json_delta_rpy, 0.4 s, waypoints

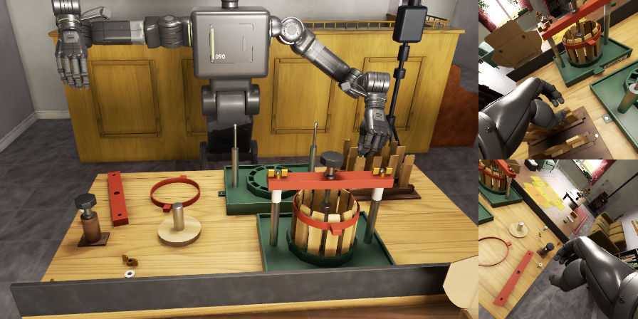R 411 -435 377, 0 0 -100, 97 25 0, 30, tips 15 24 124, 21 69 125, 4 69 125, -12 70 122, -28 72 109. L 461 386 157, 0 -20 -98, -100 0 0, 13, tips 15 -33 123, 23 -61 125, 6 -62 124, -10 -41 65, -21 -39 59. Base. Camera 1473 -76 674, -88 7 -46, 7 100 0

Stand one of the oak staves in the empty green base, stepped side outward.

{"right": {"grip": 0.32, "thumb": {"thumb_x": 0.1, "thumb_y": 0.0, "thumb_z": 0.0}, "index": {"index_x": 0.0, "index_y": -0.7, "index_z": 0.2}, "little": {"little_x": 0.1, "little_y": 0.2, "little_z": 0.0}}, "left": {"position": {"x": -0.5, "y": 0.1, "z": -26.2}, "rotation": {"roll": 0.0, "pitch": -0.1, "yaw": 0.5}, "grip": 0.20, "thumb": {"thumb_x": -0.8, "thumb_y": 1.8, "thumb_z": 1.4}, "index": {"index_x": 0.0, "index_y": -1.3, "index_z": 0.9}, "middle": {"middle_x": 0.0, "middle_y": -0.8, "middle_z": 1.4}, "ring": {"ring_x": 0.0, "ring_y": 0.0, "ring_z": 0.7}, "little": {"little_x": -0.1, "little_y": -0.2, "little_z": 0.7}}}
